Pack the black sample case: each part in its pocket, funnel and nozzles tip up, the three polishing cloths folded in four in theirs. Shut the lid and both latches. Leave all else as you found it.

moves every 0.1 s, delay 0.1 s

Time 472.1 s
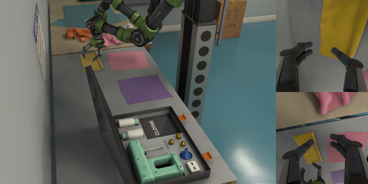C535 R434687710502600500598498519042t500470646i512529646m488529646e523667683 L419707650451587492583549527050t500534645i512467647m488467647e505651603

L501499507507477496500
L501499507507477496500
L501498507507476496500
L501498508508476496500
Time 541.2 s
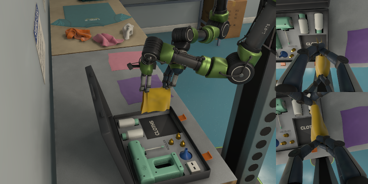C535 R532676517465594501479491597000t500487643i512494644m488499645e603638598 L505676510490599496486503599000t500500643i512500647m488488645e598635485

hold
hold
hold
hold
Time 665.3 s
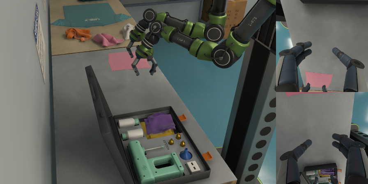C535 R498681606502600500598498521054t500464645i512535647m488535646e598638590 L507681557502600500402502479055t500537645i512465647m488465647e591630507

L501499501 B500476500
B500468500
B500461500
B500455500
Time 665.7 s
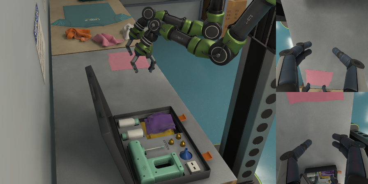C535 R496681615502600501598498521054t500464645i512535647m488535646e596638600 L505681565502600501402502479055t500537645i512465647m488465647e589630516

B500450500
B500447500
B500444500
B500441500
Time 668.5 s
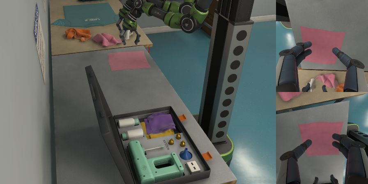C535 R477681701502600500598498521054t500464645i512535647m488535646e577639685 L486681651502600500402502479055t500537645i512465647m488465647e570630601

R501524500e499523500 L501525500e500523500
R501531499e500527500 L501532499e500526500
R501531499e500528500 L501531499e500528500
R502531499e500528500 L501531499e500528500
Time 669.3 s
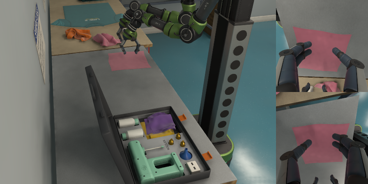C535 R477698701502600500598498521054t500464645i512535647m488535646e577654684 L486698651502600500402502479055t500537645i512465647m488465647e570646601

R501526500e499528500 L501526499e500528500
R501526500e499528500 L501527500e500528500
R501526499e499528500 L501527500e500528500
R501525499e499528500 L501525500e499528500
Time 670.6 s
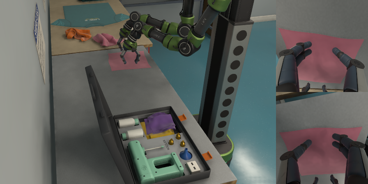C535 R477715701502600500598498521054t500464645i512535647m488535646e576672685 L486715651502600500402502479055t500537645i512465647m488465647e570664601

R501505499 L502505499
R501507499 L502508499
R501510499 L501510499
R501511498 L501511498
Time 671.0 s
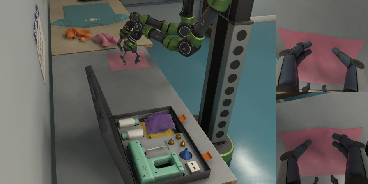C535 R477716701502600500598498521054t500464645i512535647m488535646e577672685 L486716651502600500402502479055t500537645i512465647m488465647e570664601

R501511498 L501511498
R500510498 L501510498
R501509499 L501508498
R501506499 L501506499
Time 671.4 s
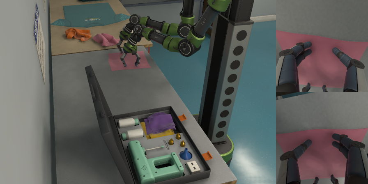C535 R477720700502600500598498521054t500464645i512535647m488535646e577672684 L486720651502600500402502479055t500537645i512465647m488465647e570664601

R501504499 L501504499
hold
Lt500500501
L501503499
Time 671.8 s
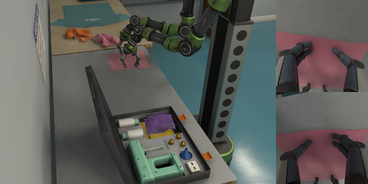C535 R477721700501600500598499521054t500464645i512535646m488535646e577672684 L486721650501600500402501479055t500536645i512465647m488465647e570664601

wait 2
Rt500504500i500496500m500496500 Lt500496500i500504500m500505500
Rt500505500i500495500m500495500 Lt500495500i500505500
Lm500505500
Rm500495500 Lt500499500i500505500m500505500
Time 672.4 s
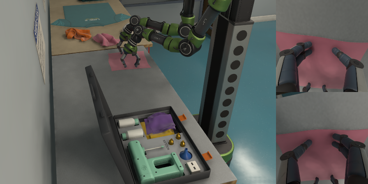C535 R477721700501600500598499521053t500465645i512535646m488533646e577672684 L486721650501600500402501479052t500535645i512466647m488467647e570664601

Rt500505500m500495500 Li500505500m500506500
Rm500495500 Li500505500
Rt500499500i500499500m500495500 Li500505500m500506500
Rt500499500m500495500 Lt500499500i500506500
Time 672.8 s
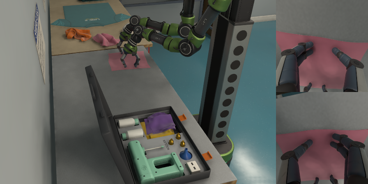C535 R477721700501600500598499520048t500466645i512535647m488528647e577672684 L486721650501600500402501479050t500536645i512469647m488469647e570664601

Rm500495500 Lt500499500i500506500m500506499
Rm500495500 Li500506499m500502499
Ri500501500m500495500 Lt500499500i500506499
Ri500500501m500499500 Li500502499m500501500
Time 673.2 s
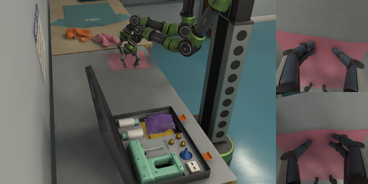C535 R477721700502600500598498521048t500465645i512534646m488526647e577672684 L486721650501600500402501479047t500536645i512473647m488472647e570664601

Rt500510498i500492499m500492498 Lt500489498i500508498m500509498
Rt500521495i500484497m500484495 Lt500479495i500515496m500517496
Rt500528491i500478494m500478492 Lt500472491i500520493m500521493
Rt500522492i500476494m500481494 Lt500475492i500518494m500518494
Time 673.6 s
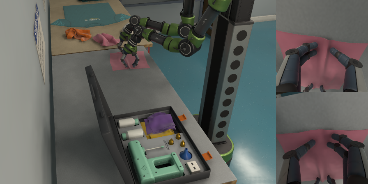C535 R477721700502600500598498520027t500479642i512530646m488516644e577672684 L486722650501600500402501479023t500524643i512484644m488483644e570664601

Rt500515494i500480495m500486496 Lt500484495i500514496m500514496
Rt500509498i500487498m500490499 Lt500491498i500510498m500510498
Rt500507499i500491499m500490498 Lt500492499i500510498m500508499
Rt500508498i500492498m500489497 Lt500491497i500511497m500509498
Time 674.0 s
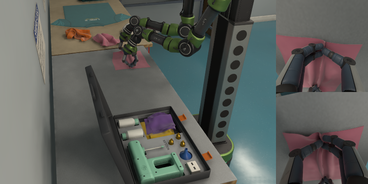C535 R477722700502600500598498521000t500494638i512509642m488503642e577672684 L486722650502600500402502479000t500508639i512496641m488496641e570664600

Rt500511496i500491497m500488496 Lt500489496i500511496m500510497
Ri500491497m500488495 Lt500488495i500512495m500511496
Rt500512495i500491497m500487495 Lt500487494i500513494m500511495
R501500500t500513494i500490496m500486494 L501499499m500511495
R501499500 L501498499i500513494m500511495
R500497500t500514493i500490496m500486493 L500496499t500486494
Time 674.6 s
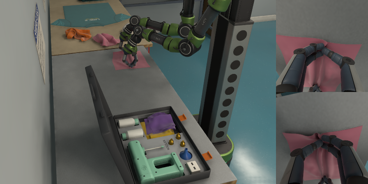C535 R477721700502600500598498521000t500494640i512507643m488502644e577672684 L486722650502600500402502479000t500508640i512498643m488498643e570664601

R500494500m500486493 L500493499i500513494m500512494
R500489499i500489495m500486493 L500489499
R500486499i500489495m500485493 L500486499t500486493i500514493m500513494
R500483499t500514493 L500483499
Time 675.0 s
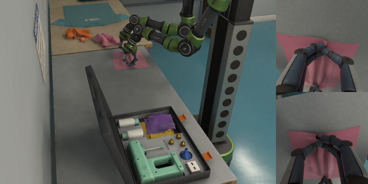C535 R477720700502600500598498521000t500495640i512506643m488501644e577672685 L486720650502600500402502479000t500507641i512498644m488498643e570664600

R499481499 L500481500t500485493i500514493
R499481499i500489495m500485492 L499482500i500514493m500513493
R499483499i500488495 L499483500t500485492
R500486499 L500486499t500484492i500515492m500514493
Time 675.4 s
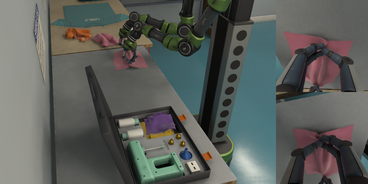C535 R476714700502600500598498521000t500495641i512506643m488501644e576672685 L485714650502600500402502479000t500507641i512498644m488499644e570664601

R500488499t500515492 L500488499
R501491499i500488494m500485492 L500491499
R501493499 L500494499i500516492
Rm500484492 Lt500484491m500514492
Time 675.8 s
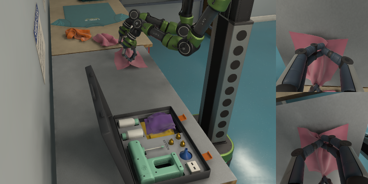C535 R476711700502600500598498521000t500495641i512506644m488501644e575672685 L485711650502600500402502479000t500507642i512499644m488499644e569664601

L501498499
Lm500515492
Rt500516492
hold
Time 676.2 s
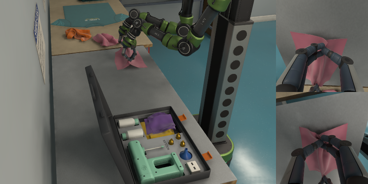C535 R476710700502600500598498521000t500495641i512506644m488499644e575672685 L485710650502600500402502479000t500507642i512499645m488499644e569664601

Ri500487494 Lt500483491
Rm500485491
Rt500516491
R500498500i500486493m500484491 L501498499
R500496499 L500496499
R499493499 L500493499
R498489499 L499489499
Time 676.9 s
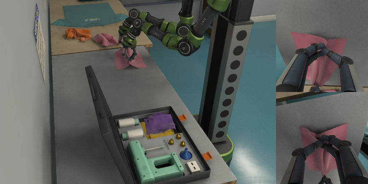C535 R476710700502600500598498521000t500496641i512506644m488499645e574672685 L485710650502600500402502479000t500507642i512499645m488499644e569664601

R497485498 L498485498
R496481498501499500500 L497481498
R495477498 L496478498500499500500
R494475498 L496475498
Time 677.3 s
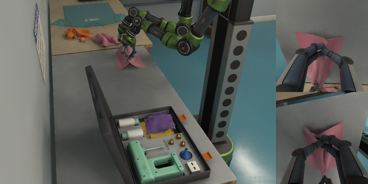C535 R475706699502600500598498521000t500496641i512506644m488499645e573672685 L484706650502600500402502479000t500507642i512499645m488499644e568663602

R493474497500499500500 L495474497
R492473496 L495474497500499500500
R490475496500498500500 L493475497
R488477495 L491477496500498500500
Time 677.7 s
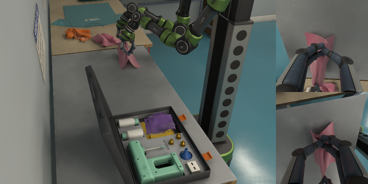C535 R472698699502600501598498522000t500496641i512506644m488499644e568672686 L482698649502600500402502478000t500507642i512499645m488499644e566662603

R485481495500498500500 L488481495
R482484494 L485484494500498500500
R480487493500498500500 L483487494
R477489493 L481490494500498500500
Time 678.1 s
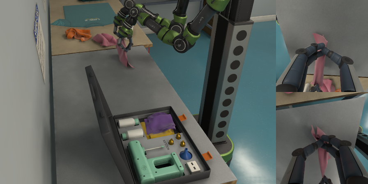C535 R468692697502600501597498524000t500496641i512506644m488499644e561671687 L478692648502600500403502476000t500507642i512499645m488499644e562660604

R476491492500498500500 L480491493
R475492492 L479492493500498500500
R475492492500498501500 L479493492500498500500
R475492492500498501500 L479493493500498501500
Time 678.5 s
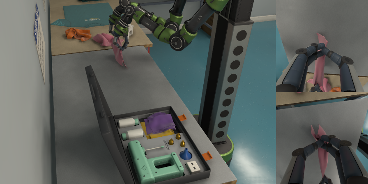C535 R460689695502600501597498526000t500496641i512506644m488499644e553669688 L472689646502600500403502474000t500507642i512499645m488500644e557657605

R476493492 L480493493500498501500
R478493493500498501500 L482493493
R481494494 L485494494
R485495495 L487495495501499500500
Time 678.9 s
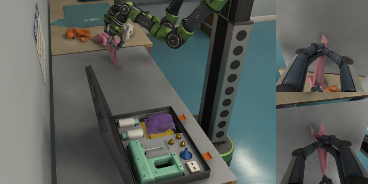C535 R452687693502600501596498528000t500496641i512506644m488499644e546667688 L465687644502600500404502472000t500507642i512499645m488500644e552654606

R489496496500499500500 L491496496
R493497497 L494497497500499500500
hold
hold
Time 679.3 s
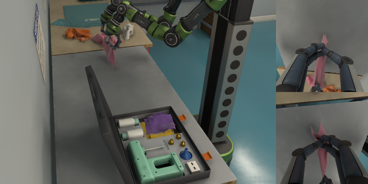C535 R447686691502600501596498529000t500496641i512506644m488499644e541666688 L461686643502600501404502471000t500507642i512499645m488500644e550652606

hold
R501499499
hold
hold
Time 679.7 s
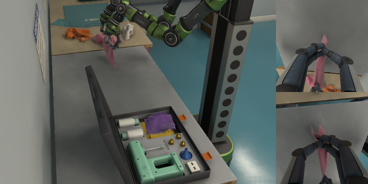C535 R447686691502600501596498529000t500496641i512506644m488499644e541666688 L461686643502600500404502471000t500507642i512499645m488500644e549652606

hold
R501501499 L502501499
R502503500 L502503499
R504507500 L503507500
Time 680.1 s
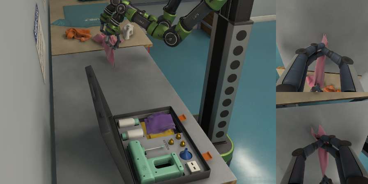C535 R447686691502600501596498529000t500496641i512506644m488499644e541666688 L461686643502600500404502471000t500507642i512499645m488500644e549652606

R505511500 L505511500
R507515501500500501500 L507515501500500501500
R510518502 L510518502
R513519503500500502500 L513520502500500502500
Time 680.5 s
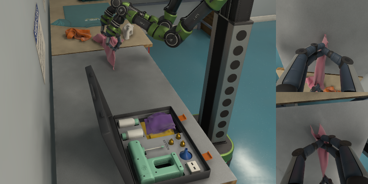C535 R448689691502600501596498529000t500496641i512506644m488499644e543666688 L462689643502600500404502471000t500507642i512499645m488500644e551653606

R516519503499500503500 L516521503500500503500
R518519504499500503500 L518520504500500503500
R519519505499500504500 L519519504499500504500
R520518505499500504500 L520518505499500504500
